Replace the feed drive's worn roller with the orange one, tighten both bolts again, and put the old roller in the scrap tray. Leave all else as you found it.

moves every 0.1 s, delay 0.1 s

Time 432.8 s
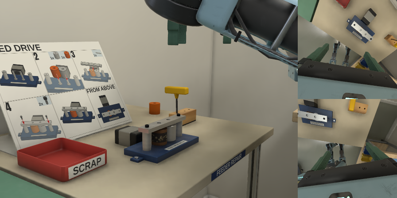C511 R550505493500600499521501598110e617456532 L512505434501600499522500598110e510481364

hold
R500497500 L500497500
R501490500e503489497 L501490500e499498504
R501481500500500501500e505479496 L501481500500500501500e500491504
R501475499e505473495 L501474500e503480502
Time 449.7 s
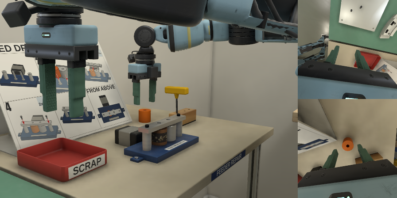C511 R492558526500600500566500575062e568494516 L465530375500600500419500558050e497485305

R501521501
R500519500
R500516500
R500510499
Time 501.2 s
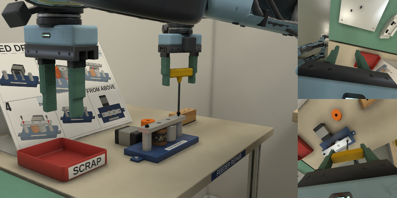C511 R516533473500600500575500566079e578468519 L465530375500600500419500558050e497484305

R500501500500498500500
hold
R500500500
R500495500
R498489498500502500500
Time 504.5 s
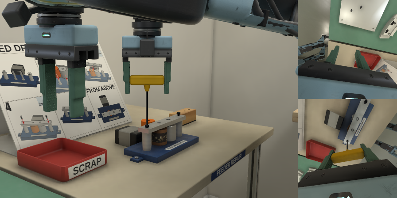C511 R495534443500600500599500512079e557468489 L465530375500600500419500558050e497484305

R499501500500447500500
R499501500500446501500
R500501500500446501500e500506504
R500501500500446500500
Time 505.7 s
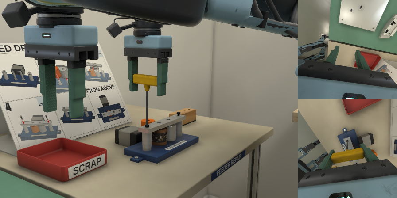C511 R495534443500600500420500561079e556477492 L465530375500600500419500558050e497485305

R500501501500446500500
R501501501500447500500e500504502
R501502501501447500500
R500502501501446500500
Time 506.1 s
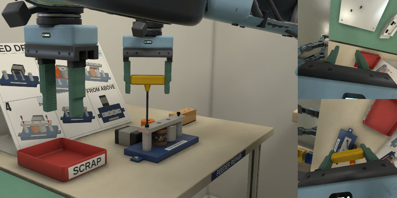C511 R496534443499600499401499486079e555479493 L465530375500600500419500558050e497484305

R500502502501446500500e499503500
R500502502501447500500
R500502502501447500500
R500502502501447500500e499503500
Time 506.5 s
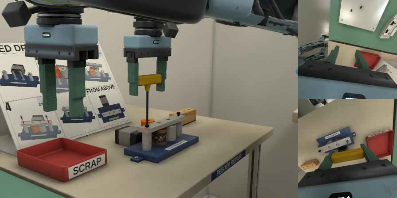C511 R496534443499600500441499419079e555481494 L465530375500600500419500558050e497484305

R500502502501447500500
R500502502501447500500
R499502502501450500500e499502499
R499502502501468500500
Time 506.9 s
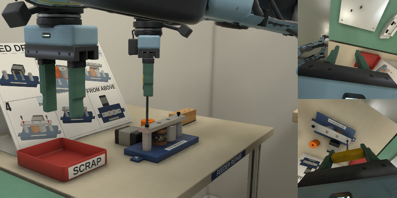C511 R496534443500600499515499401079e555483494 L465530375500600500419500558050e497484305

hold
hold
hold
R500498502
R500494501501504500500
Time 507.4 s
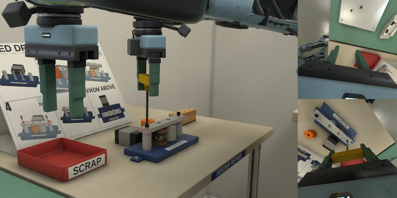C511 R496534443500600499534499406079e555482494 L465530375500600500419500558050e497484305

R500494501501523500500
R500496501501544500500
R501499500500554500500e500495499
R500500499500556500500
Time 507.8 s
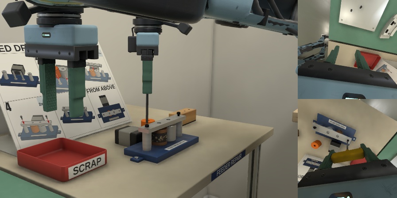C511 R496532444500600500491500400079e555482494 L465530375500600500419500558050e497484305

R500500499500556500500
R500500499499555500500e500495499
R500500500499555500500
R500500500500556500500
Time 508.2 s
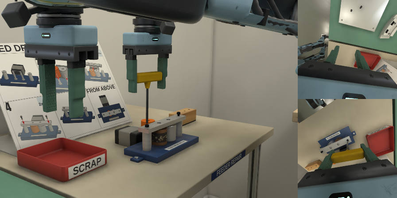C511 R496532443500600500421500439079e555480493 L465530375500600500419500558050e497484305

R500500499500556500500e500495498
R500499499500556500500
R500499499500555500500e501495499
R500500500500555500500e501494499
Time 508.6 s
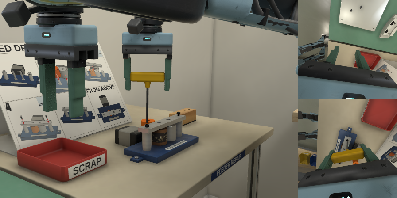C511 R496532443500600500401500517079e556478493 L465530375500600500419500558050e497484305

R499500500499556500500
R499500500499556500500e501492498
R499500500500556500500
R500499500500556500500
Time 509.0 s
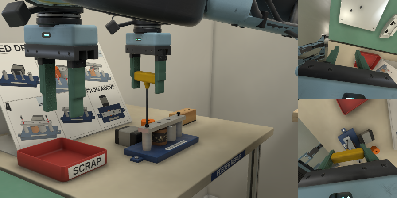C511 R495532443500600500445500584079e556475492 L465530375500600500419500558050e497485305

R500501500499556500500
R500500500499555500500e501492498
R500500500500555500500
R500499500500556500500
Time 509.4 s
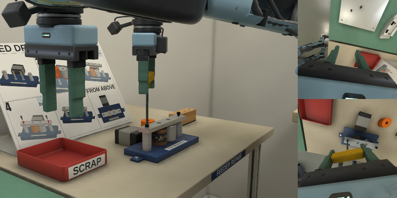C511 R495532443500600500524500597079e556473492 L465530375500600500419500558050e497484305

R500501500499556500500e501492498
R500499501499556500500
R500499501500556500500
R501500500500555499500e502490495
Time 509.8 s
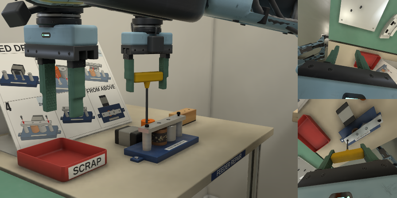C511 R495532443500600500588500548079e557469491 L465530375500600500419500558050e497484305

R500500500500555500500
R500500500500552500500
R500499500500533500500
R500500500500512500500
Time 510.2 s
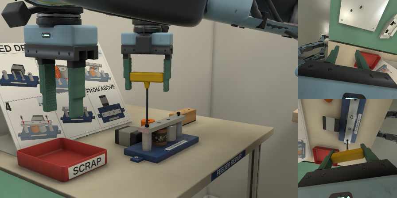C511 R495533444500600500596500474079e558465489 L465530375500600500419500558050e497485305

R500500500500502500500
hold
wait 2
R500501500
R500502500
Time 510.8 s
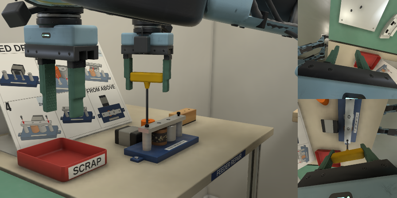C511 R495533444500600500595500469079e558465489 L465530375500600500419500558050e497485305

R500502500
R500503500
R500504500
hold
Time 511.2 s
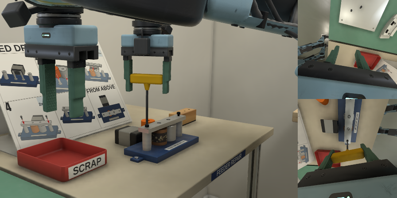C511 R495534444500600500595500469079e557465489 L465530375500600500419500558050e497485305

R500501500
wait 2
R500501500500478500500e499503501
R500501500500455500500
R500501500500445500500e498509504
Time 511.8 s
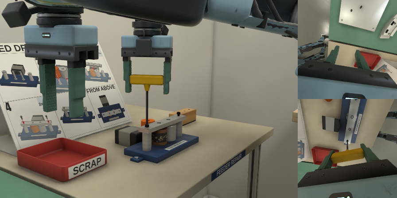C511 R495534443500600500600500490079e557466489 L465530375500600500419500558050e497485305

R500501500500444500500
R500501500500444500500e498508503
R500501500500444500500
R500501500500444500500
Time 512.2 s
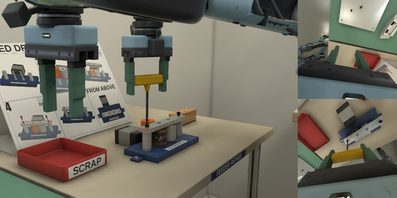C511 R495534443500600500574500567079e557470491 L465530375500600500419500558050e497484305

R500501499500444500500e498509502
R500501499500444500500
R500501499500444500500e498505500
R500501499500444500500
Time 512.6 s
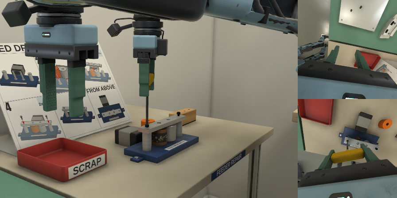C511 R495534443500600500501500600079e556473492 L465530375500600500419500558050e497484305

R501501499500445500500
R501501500500445500500e499506502
R501501500500444499500
R501501500500444499500e499504500
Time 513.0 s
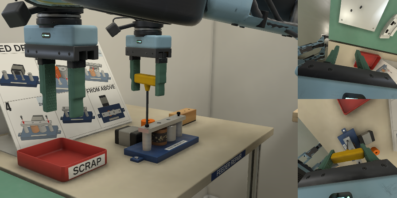C511 R495534443500600500428500569079e556476493 L465530375500600500419500558050e497484305

R501501500500444500500
R501501500500444500500
R501501500500444500500e498506500
R501501500501444499500
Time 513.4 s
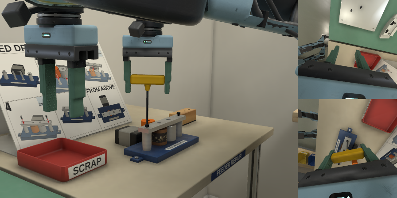C511 R496534443499600500400499493079e555479493 L465530375500600500419500558050e497484305

R501501500501445499500e500503500
R500502501500445499500
R500502501500444499500
R500502501500444500500e500503501
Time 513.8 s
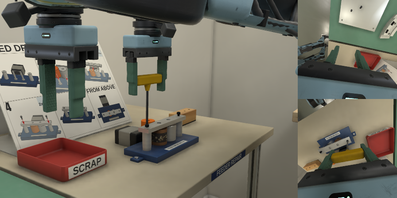C511 R496534443500600500437500422079e555480493 L465530375500600500419500558050e497484305

R500502501500444500500
R500502501500444500500
R500501501500448500500
R500498500500467500500e500499500
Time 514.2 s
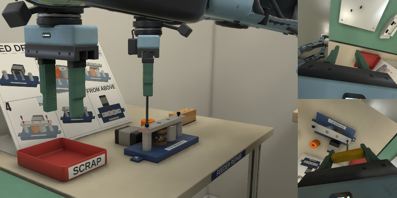C511 R496534443500600500514500401079e555482493 L465530375500600500419500558050e497484305

R500494500500492500500
R500494500500521500500
R500496500500544500500
R500499500500554500500e500495499
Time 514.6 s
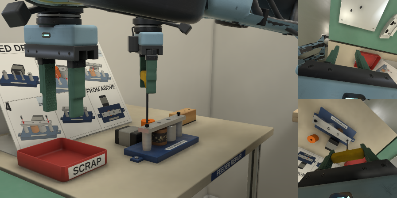C511 R496532443500600500511500401079e555481493 L465530375500600500419500558050e497484305

R500500500500555500500
R501500500500555500500
R501500499500556500500e501494499
R500500499500556500500
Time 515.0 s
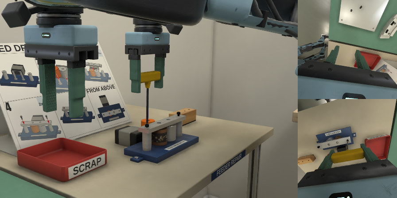C511 R496532443500600500435500424079e555480493 L465530375500600500419500558050e497484305

R499500500500555500500
R500501500499555500500e500494499
R500500500499556500500
R500499500500556500500
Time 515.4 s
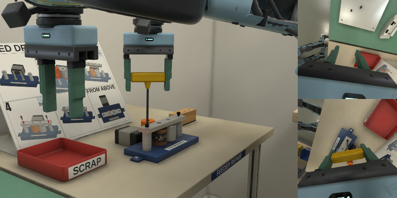C511 R496533443500600500400500496079e556478493 L465530375500600500419500558050e497484305

R500499499500556499500e500495497
R499500499500556499500
R499500500500556500500e501493498
R500500500500555501500
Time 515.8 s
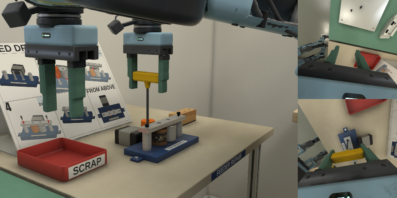C511 R495532443501600500430500571079e556476492 L465530375500600500419500558050e497484305

R500500501500555500500
R500500501499556500500e501493499
R499499500499556500500 Le499498500
R499500500500556500500
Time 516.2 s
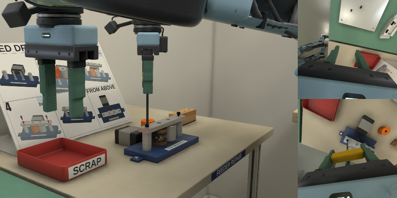C511 R495533443500600500504500600079e556473492 L465530375500600500419500558050e497485305

R500499500500556500500
R501502501500555500500e501494499
R500499501500555500500
R500499500500556500500e502490496 Le499500500
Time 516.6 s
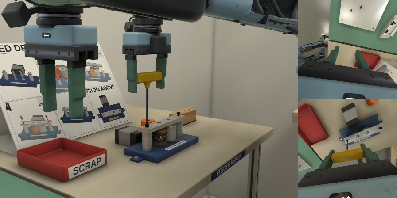C511 R495532443500600500576500565079e557469491 L465530375500600500419500558050e497484305

R500500500500556500500
R500500501500556500500e503489496
R500500501499552500500
R500501500500533500500
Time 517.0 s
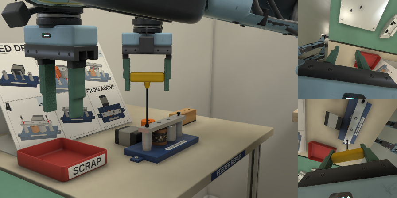C511 R495533444500600500599500488079e558465489 L465530375500600500419500558050e497484305

R500502500500512500500
R500504500
R500504500
R500503500
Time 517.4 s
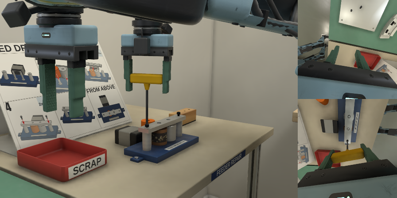C511 R495534444500600500595500469079e558465488 L465530375500600500419500558050e497484305

hold
hold
R500501500500477500500
R500501500500454500500e499506503
R500501500500445500500
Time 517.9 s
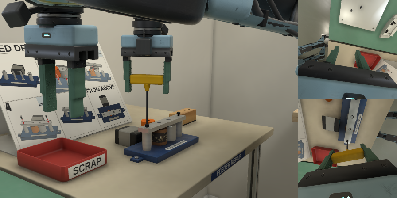C511 R495534444500600500600500491079e557466489 L465530375500600500419500558050e497484305

R500501500500444500500
R500501500500444500500e498510504
R500501500500444500500
R500501499500444500500e498508502
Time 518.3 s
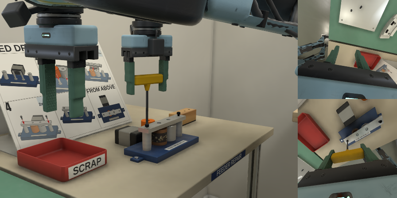C511 R495534443500600500574500567079e557469490 L465530375500600500419500558050e497484305

R500501499500444500500
R500501499500444500500e499507502
R500501499500444500500
R500501500500445500500
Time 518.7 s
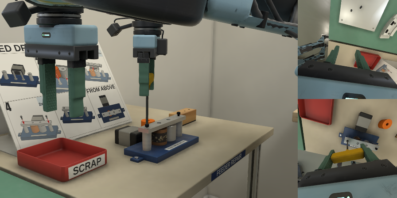C511 R495534443500600500501500600079e556473491 L465529375500600500419500558050e497485305

R501501500500445500500e499508503
R501501500500444500500
R501501500500444500500e499504501
R501501500500444499500
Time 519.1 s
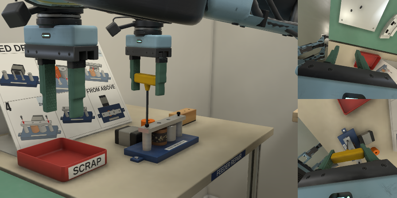C511 R495534443499600500427500569079e556476493 L465530375500600500419500558050e497484305

R501501500501444500500
R501501500501444500500e498507500
R501501500500444499500
R501501501500444499500e499504500
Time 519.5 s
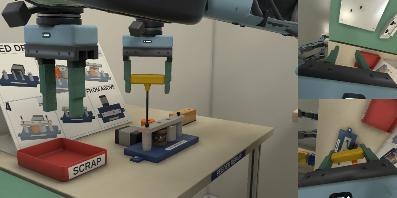C511 R496534443499600500400499493079e555478493 L465530375500600500419500558050e497484305

R501501501500445500500
R501501501500445500500e500504502
R500501500501444500500
R500501500501444499500e499502498
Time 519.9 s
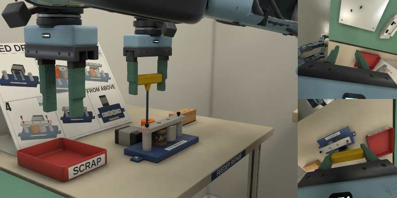C511 R496534443499600500437499422079e555480494 L465530375500600500419500558050e497484305

R500501501501444499500
R500502501500444500500
R500501501500448500500e500503501
R500498500500467500500
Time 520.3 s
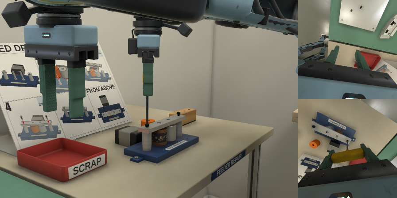C511 R496534443500600500515500401079e555482493 L465530375500600500419500558050e497484305

R500494500500492500500
R500494500500521500500
R500496500500544500500
R501499500500554500500e500494499
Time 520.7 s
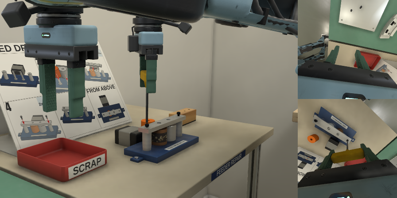C511 R496532443500600500511500401079e555481493 L465530375500600500419500558050e497484305

R500500500500555500500
R500500500500555500500
R500500499500556500500e501495499
R500500499500556500500
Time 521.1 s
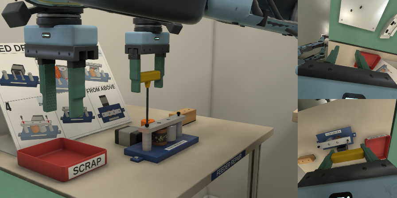C511 R496532443500600500435500424079e555480493 L465530375500600500419500558050e497484305

R500499499500556500500
R500500500499555500500e501495500
R500500500499555500500
R500500500500556500500e501492498
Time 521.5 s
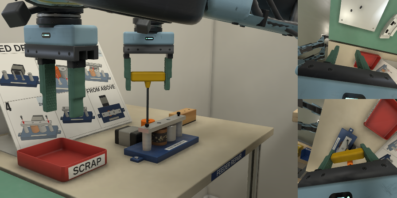C511 R496532443500600500400500496079e555478493 L465530375500600500419500558050e497484305

R500500500500556500500
R499500500500556500500
R499500500499556500500e501494499
R499499500499556500500
